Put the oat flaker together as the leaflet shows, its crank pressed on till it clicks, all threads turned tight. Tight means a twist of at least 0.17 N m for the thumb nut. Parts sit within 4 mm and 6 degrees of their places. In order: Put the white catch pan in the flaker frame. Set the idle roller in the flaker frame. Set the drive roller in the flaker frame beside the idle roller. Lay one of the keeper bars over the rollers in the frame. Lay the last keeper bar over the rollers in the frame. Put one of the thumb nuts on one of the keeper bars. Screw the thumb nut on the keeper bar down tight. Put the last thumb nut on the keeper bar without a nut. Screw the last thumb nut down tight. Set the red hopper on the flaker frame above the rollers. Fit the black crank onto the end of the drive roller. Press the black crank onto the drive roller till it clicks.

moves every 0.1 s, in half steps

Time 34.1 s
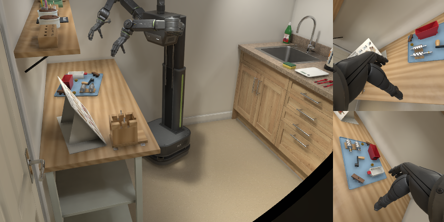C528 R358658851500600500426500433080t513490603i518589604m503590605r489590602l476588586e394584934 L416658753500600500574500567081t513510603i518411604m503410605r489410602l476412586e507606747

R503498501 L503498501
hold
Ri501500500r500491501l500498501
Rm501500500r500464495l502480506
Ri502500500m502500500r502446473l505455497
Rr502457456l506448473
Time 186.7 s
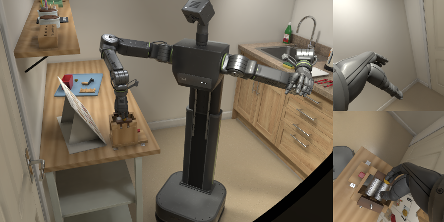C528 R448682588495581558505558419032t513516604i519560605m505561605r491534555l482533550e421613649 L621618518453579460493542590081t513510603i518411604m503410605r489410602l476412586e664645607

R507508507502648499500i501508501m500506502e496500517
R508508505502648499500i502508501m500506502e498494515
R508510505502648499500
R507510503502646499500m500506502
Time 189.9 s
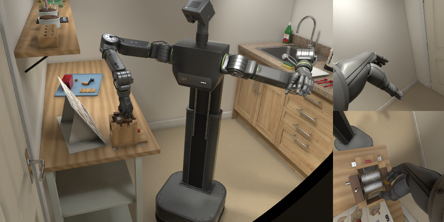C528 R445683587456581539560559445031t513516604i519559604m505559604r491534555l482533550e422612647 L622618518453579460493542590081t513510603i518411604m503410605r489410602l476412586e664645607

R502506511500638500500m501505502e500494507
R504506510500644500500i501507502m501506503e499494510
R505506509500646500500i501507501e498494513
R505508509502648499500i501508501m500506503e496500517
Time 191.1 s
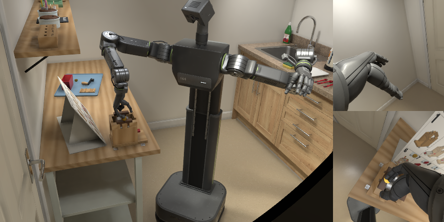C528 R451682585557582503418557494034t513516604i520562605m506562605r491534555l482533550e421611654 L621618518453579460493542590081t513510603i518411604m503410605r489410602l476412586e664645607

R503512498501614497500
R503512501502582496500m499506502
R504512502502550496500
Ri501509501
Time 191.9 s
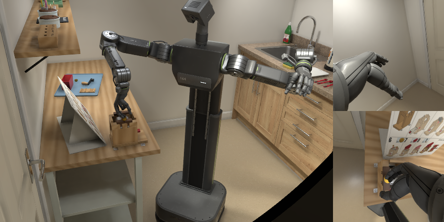C528 R450682584553582478424557530034t513516604i520562605m505562606r491534555l482533550e421610654 L621618518453579460493542590081t513510603i518411604m503410605r489410602l476412586e664645607

Ri500509500m499507502
R505510504501498497500
R506502506501480497500
R505492509501456497500i500509501m499507501
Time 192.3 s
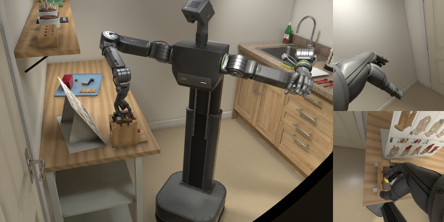C528 R451682584554582481422557526035t513516604i520564605m505563606r491534555l482533550e421610654 L621618518453579460493542590081t513510603i518411604m503410605r489410602l476412586e664645607

R504490510501420497500m499507501e499500506
R500488512501390497500i499506501e499500503
R498492513501370497500i499503500m500502500e499504498
R496494512501362497500i499500500m501496499e500504493
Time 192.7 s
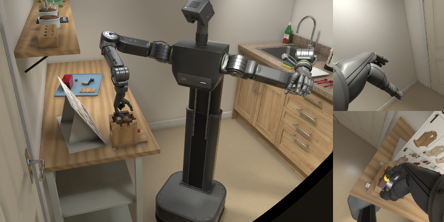C528 R451680586556581515421558480041t513516604i520570606m504569607r491534555l482533550e421610654 L621617518453579460493542590081t513510603i518411604m503410605r489410602l476412586e664645607

R495498510500358500500i500494499m501494498e502504487
R495498510500356500500i500493499e502504485
R494500509500356500500e502504485
R491500508500356500500m500499500e503506482
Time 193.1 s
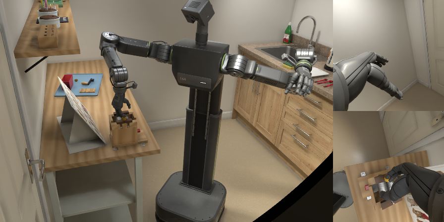C528 R450680588530581551458559431035t513516604i520563605m505563605r491534555l482533550e421611652 L621618518453579460493542590081t513510603i518411604m503410605r489410602l476412586e664645607

R490500506500356500500e503506482
R490500504500356500500e503506482
R490500504500356500500e503506482
R491500501502356499500e502506485
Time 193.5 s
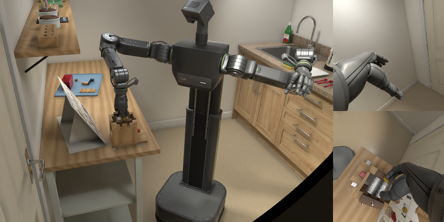C528 R447680589485581557520559422035t513516604i520563605m505563605r491534555l482533550e422612650 L621617518453579460493542590081t513510603i518411604m503410605r489410602l476412586e664645607

R492504498502356499500e502506485
R492510498502360499500
R493518497500378500500
R496520498500406500500
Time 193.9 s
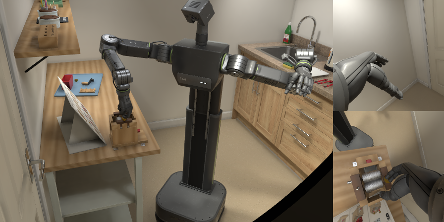C528 R445682587451581533567559455034t513516604i520563605m505563605r491534555l482533550e422613648 L621618518453579460493542590081t513510603i518411604m503410605r489410602l476412586e664645607

R497516499500460500500
R498512504500514500500e501500497
R500508507500570500500i501502501e502494499
R499508510500608500500m501504501
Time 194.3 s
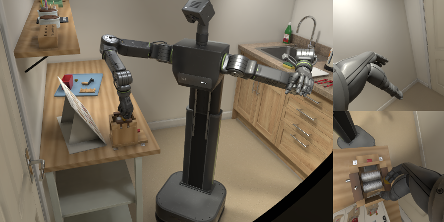C528 R445683587453581536564559451031t513516604i519559604m505559604r491534555l482533550e422614647 L622618518453579460493542590081t513510603i518411604m503410605r489410602l476412586e664645607

R501506509500632500500i501505502m501505502
R502506511500642500500m501506502
R504508510500646500500i501507501m500506502e497498514
R506508510500646500500m500506502e498494515
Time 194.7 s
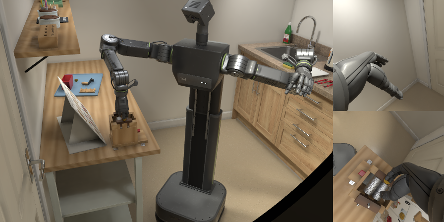C528 R447683588490581557513558420031t513516604i519559605m506561604r491534555l482533550e421613649 L621618518453579460493542590081t513510603i518411604m503410605r489410602l476412586e664645607

R507508507502646499500i502508501m500506502e498494515
R506508506502648499500i502509501m500507503e498494515
R505508504502648499500
R506510501502648499500i502509501m500507503
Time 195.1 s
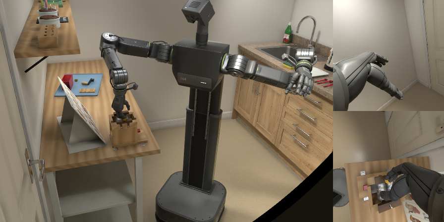C528 R450682588534582547453558433033t513516604i520560605m506562605r491534555l482533550e421612652 L621618518453579460493542590081t513510603i518411604m503410605r489410602l476412586e664645607

R506510501502648499500i501509501
R504510500502648499500i501509501e497500511
R503510501501648497500i501510500e500498507
R502512499501644497500m499507502e500496504
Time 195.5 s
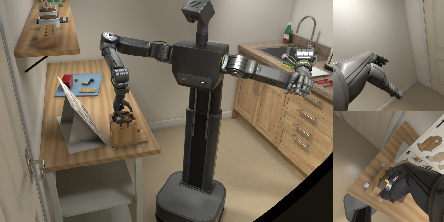C528 R451682586557582509419557486033t513516604i520561605m506562605r491534555l482533550e421612654 L621618518453579460493542590081t513510603i518411604m503410605r489410602l476412586e664645607

R502512499501626497500e501496502
R500510500501600497500i501510501m499507503
R501508502502564496500m499508503
R502506503502536496500
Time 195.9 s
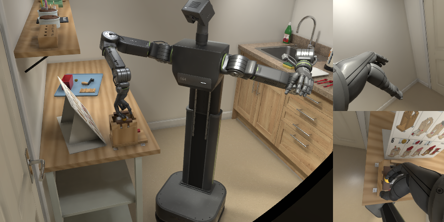C528 R451682584554582480423558527034t513516604i520562605m506562605r491534555l482533550e421611654 L621618518453579460493542590081t513510603i518411604m503410605r489410602l476412586e664645607

R501500506
R501496506501504497500
R501488506501490502500
R500484507503470505500m499506501
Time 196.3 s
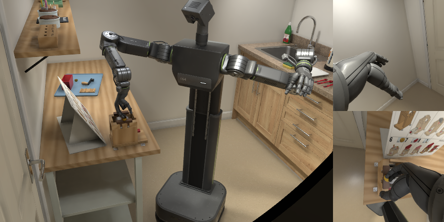C528 R451681584554582480423557528039t513516604i521568606m505567607r491534555l482533550e421611655 L621618518453579460493542590081t513510603i518411604m503410605r489410602l476412586e664645607

R498486508503432512500i500505500m499504500
R499492510502394518500i499498500m500497499e503490493
R497500511499366524500i499493500m501494498e502492499
R497504511493354528500i499492499m501494498e500496507
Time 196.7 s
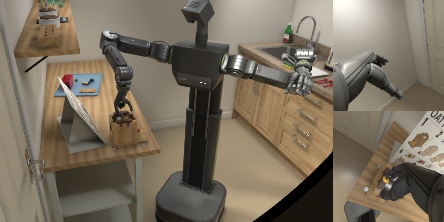C528 R451680586548587510415549482037t513516604i520566606m505565606r491534555l482533550e421609654 L621617518453579460493542590081t513510603i518411604m503410605r489410602l476412586e664645607

R495504510488350526500e494504525
R494504509484350524500e490514537
R493504507479350520500e485536552
R491506505474350516500
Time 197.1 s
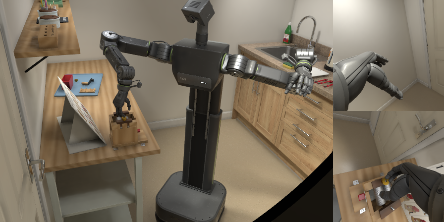C528 R449681587518593530452536420034t513516604i520563605m505563605r491534555l482533550e420611658 L621618518453579460493542590081t513510603i518411604m503410605r489410602l476412586e664645607

R492504502473356510500
R491504501473362505500
R493502500474372500500
R494502499476378496500
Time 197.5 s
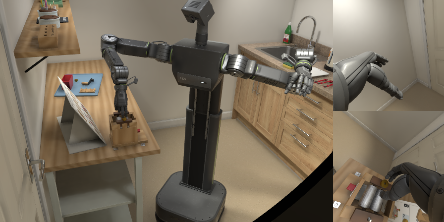C528 R448682587495597522521522405034t513516604i520563605m505563605r491534555l482533550e418618667 L621617518453579460493542590081t513510603i518411604m503410605r489410602l476412586e664645607

R496502498479386492500
R499502498481388488500e499514494
R499500498482388485500
R501500497484386482500
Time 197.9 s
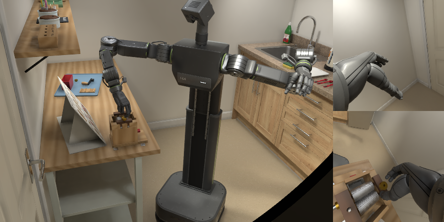C528 R447683586492599508574511433034t513516604i520563605m505563605r491534555l482533550e418621668 L621618518453579460493542590081t513510603i518411604m503410605r489410602l476412586e664645607

R502508499487392482500
R503516498490406483500
R504522500493436488500e503510451
R503524501496464493500
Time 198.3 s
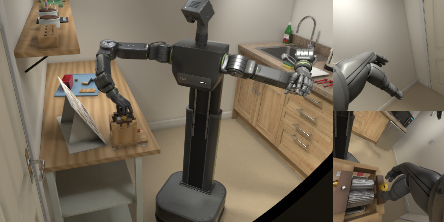C528 R448685585499600500597501475034t513516604i520563605m505563605r491534555l482533550e418623660 L621618518453579460493542590081t513510603i518411604m503410605r489410602l476412586e664645607

R501524502
R500522504
R499516503
R499512503
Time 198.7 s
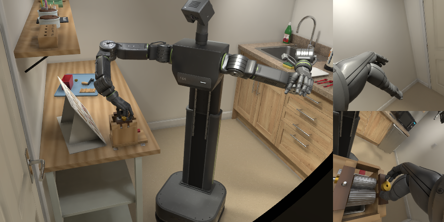C528 R448688585499600500598501478034t513516604i520563605m505563605r491534555l482533550e418624658 L621617518453579460493542590081t513510603i518411604m503410605r489410602l476412586e664645607

hold
hold
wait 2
R498498501t500505500i500495500m500495500
R498496501499500498500t500510500i500490500m500489500
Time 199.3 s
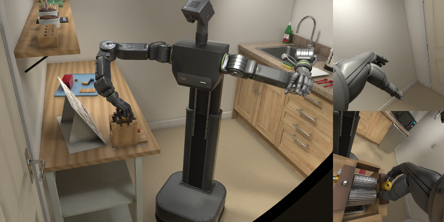C528 R448689585499600500598501478033t513516604i520562605m505562605r491534555l482533550e418624658 L621618518453579460493542590081t513510603i518411604m503410605r489410602l476412586e664645607

Rt500506500i500494500m500494500
R500498500t500506499i500498500m500497499
Rt501512497i500498499m500497498r500500498l501500498
R501498502t502519494i499494498m500493497
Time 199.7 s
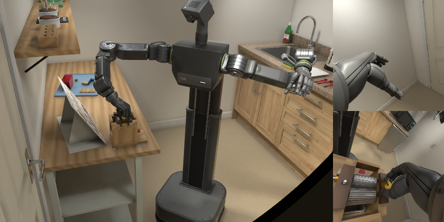C528 R447689585500600500598500478020t513522604i520555605m505555604r491534555l482533550e418625658 L621617518453579460493542590081t513510603i518411604m503410605r489410602l476412586e664645607

R501498502500506500500r500500498
R504498502500516500500t501520493i499492498m499491497r500500498l501500498
R504496502500532500500i499491498r500500498
R504496502500546500500r500500498l500500498
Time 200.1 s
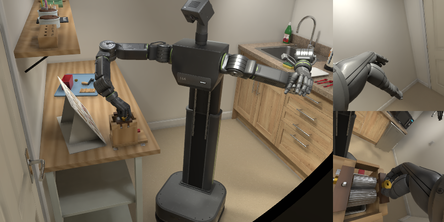C528 R447689585500600500596500472017t513524604i520553605m505554604r491534552l483533547e418625660 L621617518453579460493542590081t513510603i518411604m503410605r489410602l476412586e664645607

R503498501500560500500i499493498m500492497r500500498l500500498
R502498499500566500500t502517495i499495499m500493498r500500498
R502498499500570500500t503514496i499496499m500494498r500500498l500500498e500492549
R502498499499570498500i499497499r500501498
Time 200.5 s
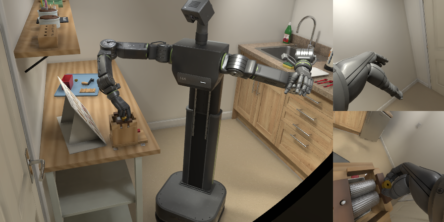C528 R447689585500600500581501441017t511524604i520553605m505554605r492534550l482533545e418625667 L621617519453579460493542590081t513510603i518411604m503410605r489410602l476412586e664645607

R502498499499564498500i499496498r500501498l500501498
R500498500499554498500t503514496r500501498
R500498500498540501500t504516495m500493497
R501498502498526501500t504518494i499495499m500492497r500501499l500501499
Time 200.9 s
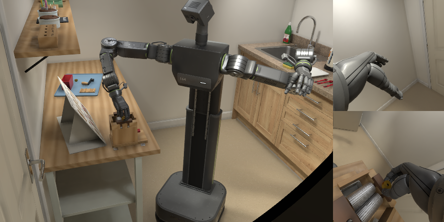C528 R447689585500600500559500419017t511524604i519553604m505554605r492535548l482534543e418624672 L621617518453579460493542590081t513510603i518411604m503410605r489410602l476412586e664645607

Rt505520493i499494498m500491496
R501498502500506500500t504515495i499495498m500493497
Rt502505499i500499499m500497499
Rt500499500i500501500m499500500r500499500l500499501
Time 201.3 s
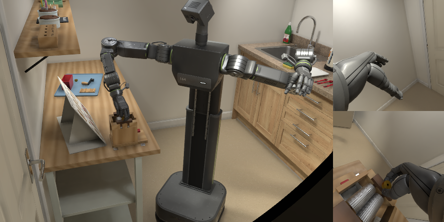C528 R447689585500600500554500416019t511522604i520553604m506555605r492535547l482535543e418624673 L621618518453579460493542590081t513510603i518411604m503410605r489410602l476412586e664645607

Rt500499500i500502500m499501500
Rt500498500i500502500m500502500
Rt501498500i500503500m500503500
Rt501494500i500506501m500506500r500500501l501500501
Rt501495500m500506500r500499503l500500502
